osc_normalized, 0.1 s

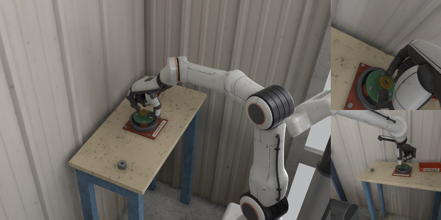R 596 -232 800, 0 1 -100, 97 -23 0, 21, tips 24 37 155, 24 97 157, 9 62 105, -14 57 93, -31 56 84. Camera 17 874 1880, 31 -70 -65, -91 -42 2

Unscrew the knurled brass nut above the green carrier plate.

[0.000, 0.000, 0.000, -0.002, 0.003, -0.136, 0.69, 0.000, 0.000, 0.000, 0.000, 0.000, 0.000, 0.000, 0.000, 0.000, 0.000, 0.000, 0.000, 0.000, 0.000, 0.000]
